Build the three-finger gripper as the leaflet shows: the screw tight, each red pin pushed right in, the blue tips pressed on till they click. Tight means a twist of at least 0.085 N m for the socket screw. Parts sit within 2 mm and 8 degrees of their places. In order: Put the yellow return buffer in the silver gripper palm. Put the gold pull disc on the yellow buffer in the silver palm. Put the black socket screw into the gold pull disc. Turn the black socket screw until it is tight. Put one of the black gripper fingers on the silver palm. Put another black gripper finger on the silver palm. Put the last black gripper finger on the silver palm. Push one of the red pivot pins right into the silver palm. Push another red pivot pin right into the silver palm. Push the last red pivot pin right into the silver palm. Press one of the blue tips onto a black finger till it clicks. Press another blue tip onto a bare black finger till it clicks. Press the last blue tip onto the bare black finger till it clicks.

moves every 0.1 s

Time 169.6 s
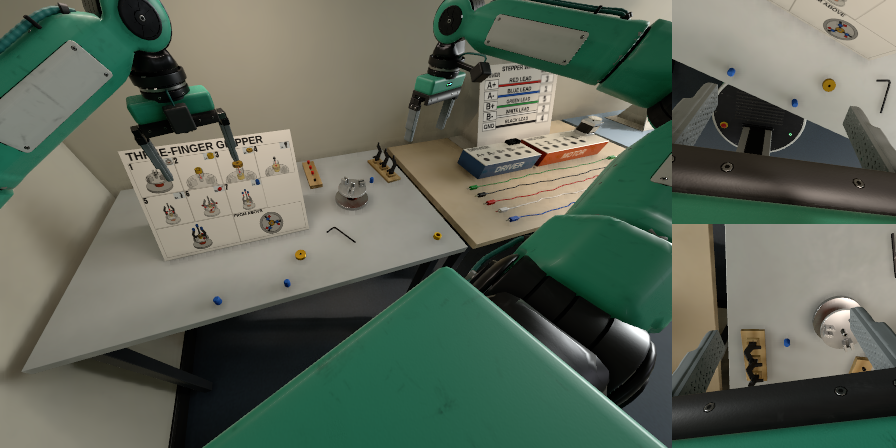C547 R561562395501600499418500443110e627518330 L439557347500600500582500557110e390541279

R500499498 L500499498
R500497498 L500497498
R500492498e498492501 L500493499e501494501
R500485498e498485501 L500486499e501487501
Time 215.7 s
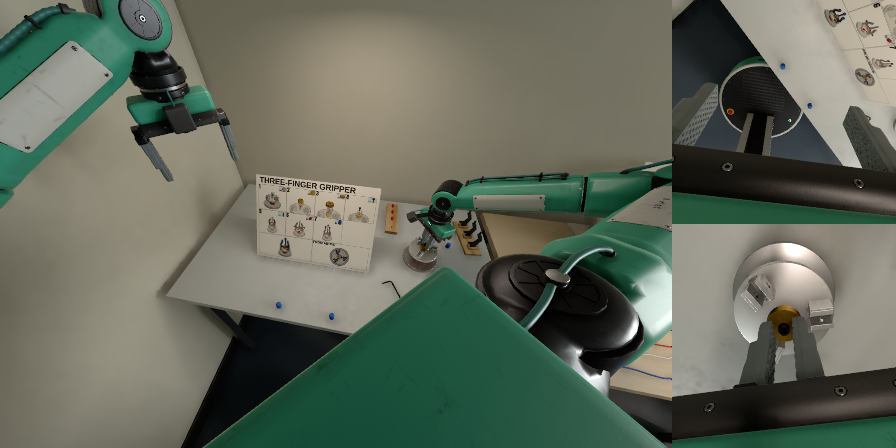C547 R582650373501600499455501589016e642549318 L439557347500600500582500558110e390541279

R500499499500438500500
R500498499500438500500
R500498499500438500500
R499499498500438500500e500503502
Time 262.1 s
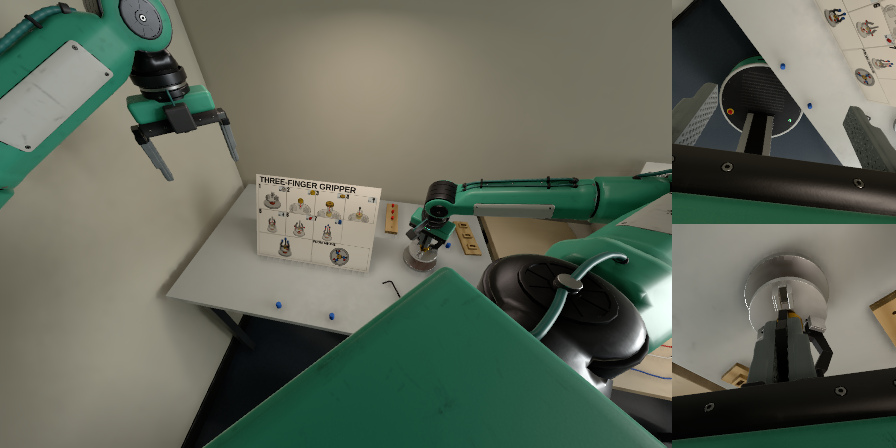C547 R576641365512598512426501567007e643550315 L439557347500600500582500557110e390541279

R499513498
R500505498500500500500
hold
hold
hold
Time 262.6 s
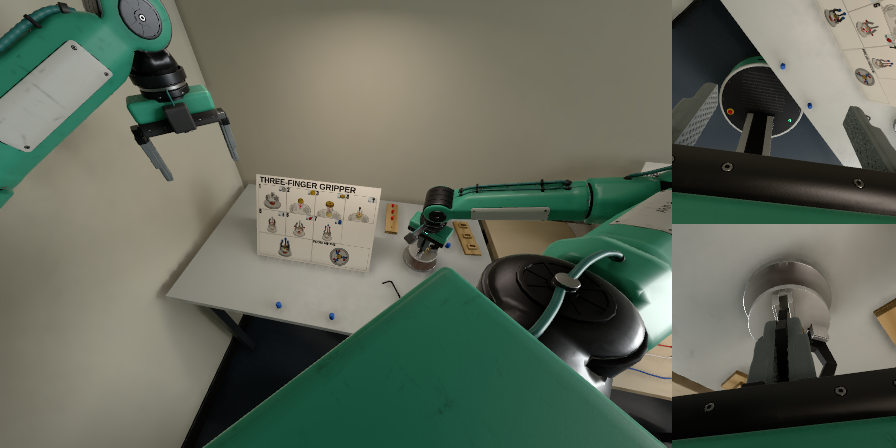C547 R576644365512598512426501567007e643551317 L439557347500600500582500557110e390541279

R499501499
R498503500
R498503499
R499502499
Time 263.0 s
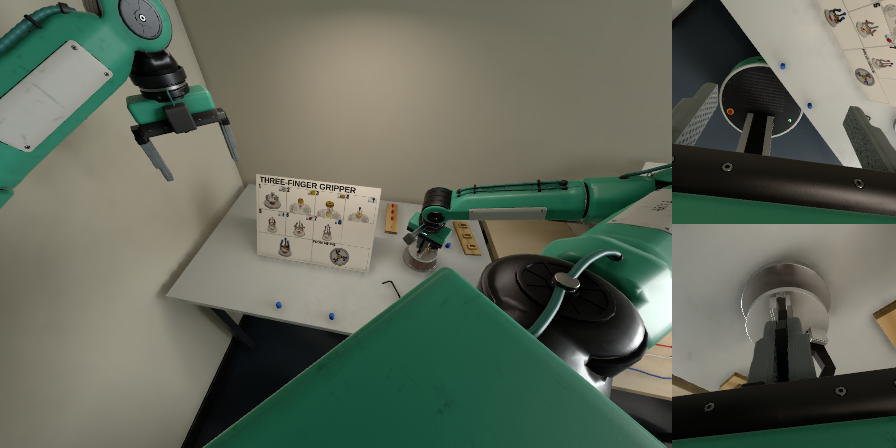C547 R575645365512598512426501567007e642551318 L439557347500600500582500557110e390541279

R501501498
R502500497
R502500497
R502500497
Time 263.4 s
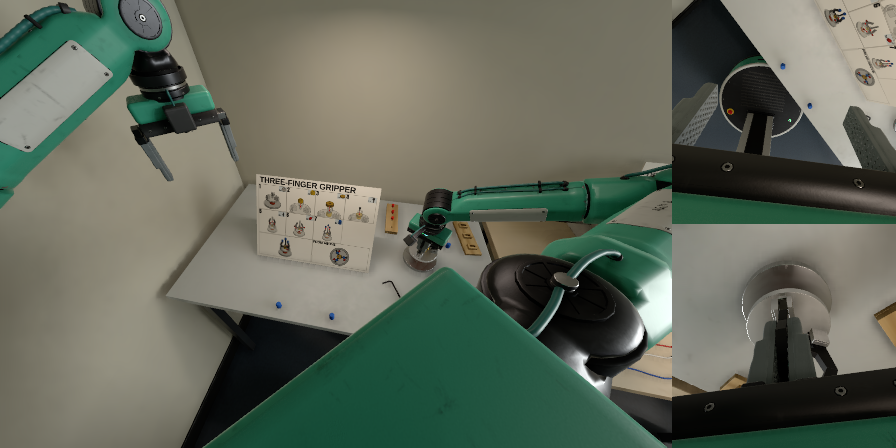C547 R576646365512598513426500567007e642551318 L439557347500600500582500557110e390541279

R501501498
R500502499
hold
R500500499
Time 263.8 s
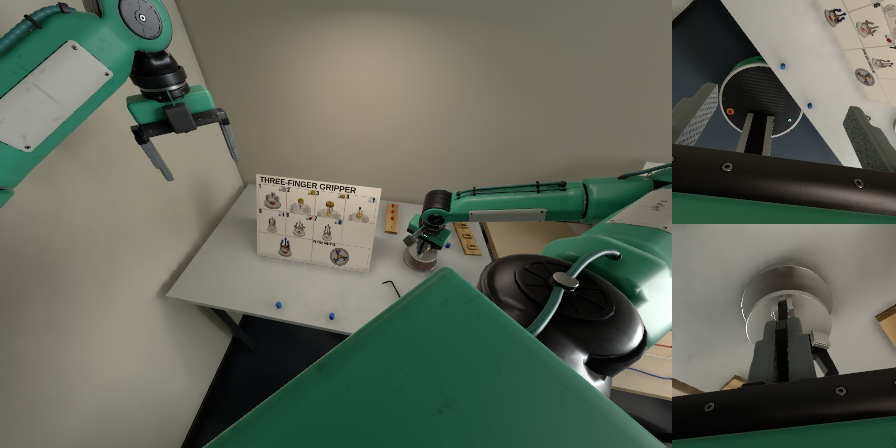C547 R576647365512598512426501567007e642551318 L439557347500600500582500557110e390541279

hold
hold
R500503499
R500506499
R500507499
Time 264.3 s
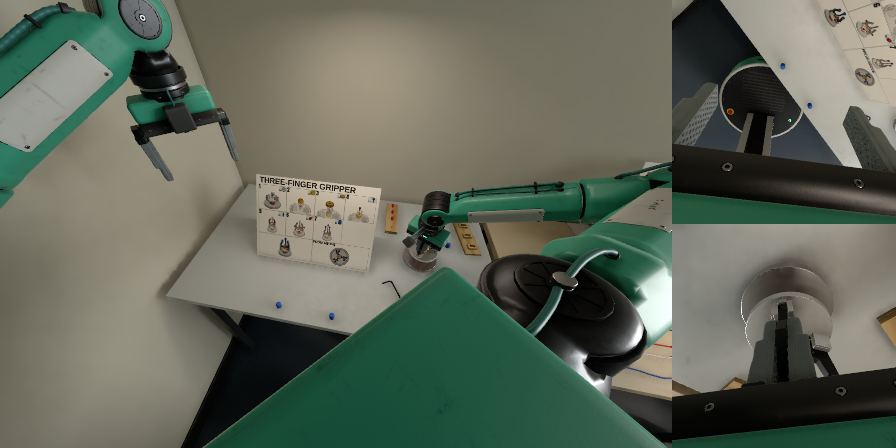C547 R576649365512598512426501567007e641551319 L439557347500600500582500557110e390541279

R499505498
R498502497
R497500496499500500500
R498500497496500503500
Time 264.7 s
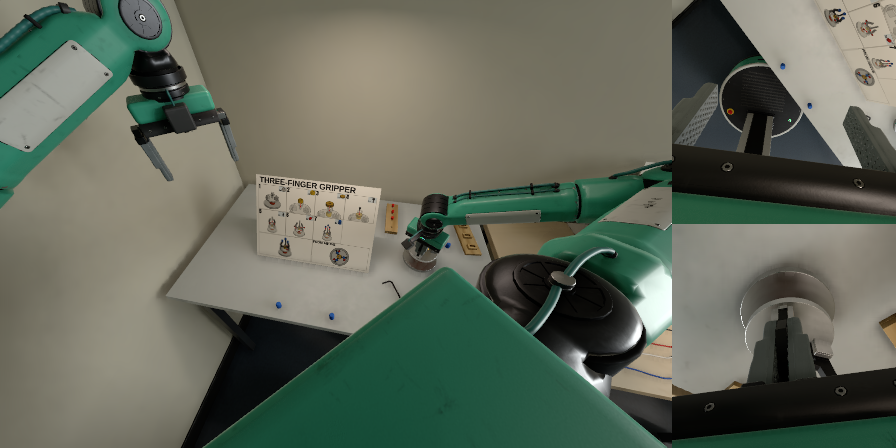C547 R575650365513598512426501567007e641551321 L439557347500600500582500557110e390541279

R499500499493500507500
R500501500491500509500
R501501500491500508500
R500500499494500505500
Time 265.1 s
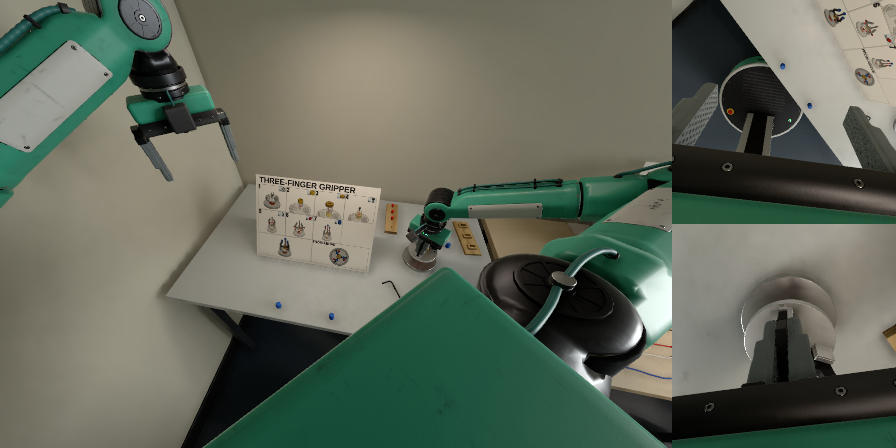C547 R576651366503600501426502567007e641551319 L439557347500600500582500557110e390541279

R500499499
hold
hold
R499499498500500501519
hold
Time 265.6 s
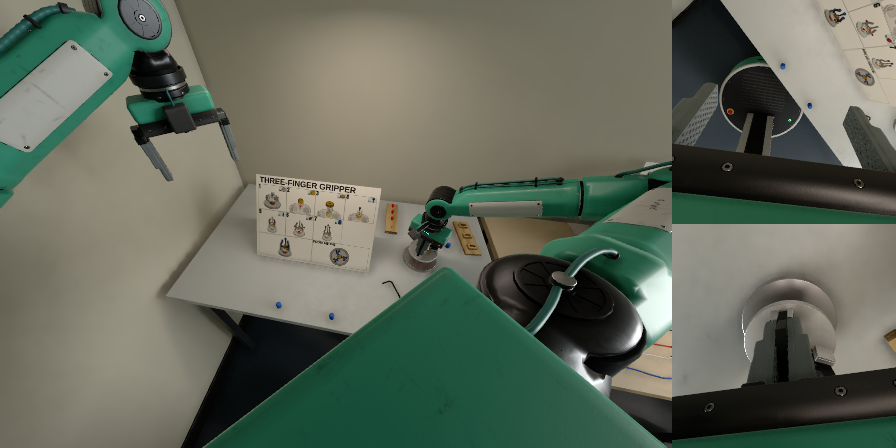C547 R576651366501600499426501567007e642551319 L439557347500600500582500557110e390541279

R499499498500500500500
hold
R500486499
R501463499
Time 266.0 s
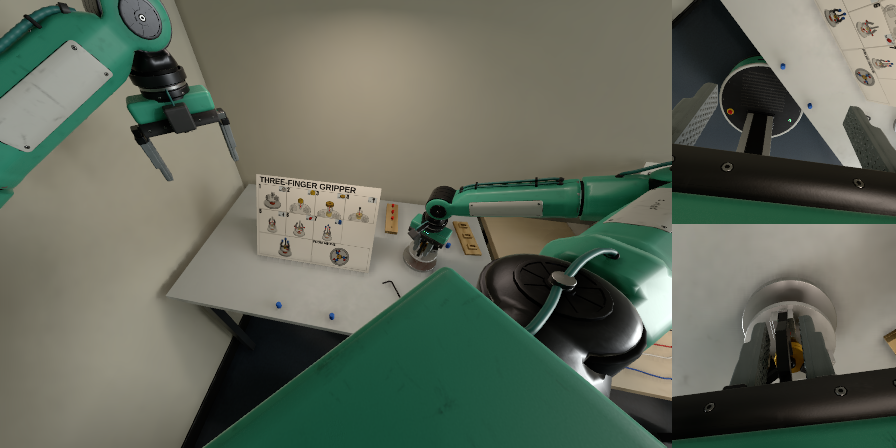C547 R576651366501600499426502567026e642551318 L439557347500600500582500558110e390541279

R500448501e509500482
R499449505e505503488
R495458519
R491467538
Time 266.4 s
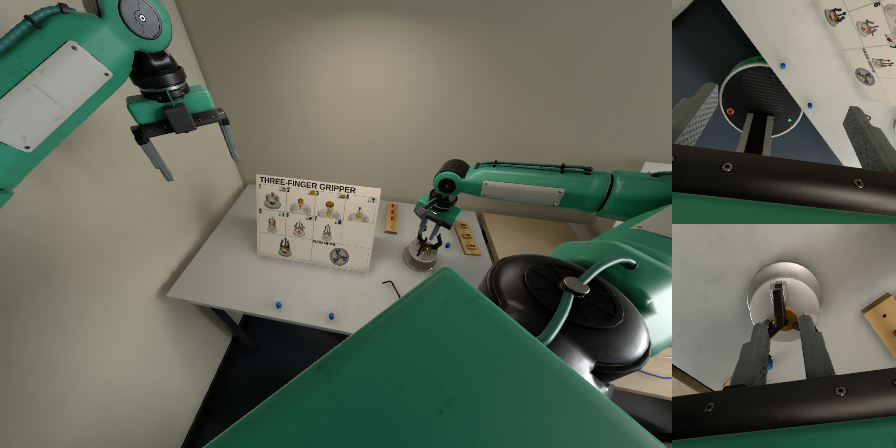C547 R575630370501600499426501567026e644551314 L439557347500600500582500558110e390541279

R486479553502499499500
R484493560505497499500
R485504558512493497500
R487510553521487494500
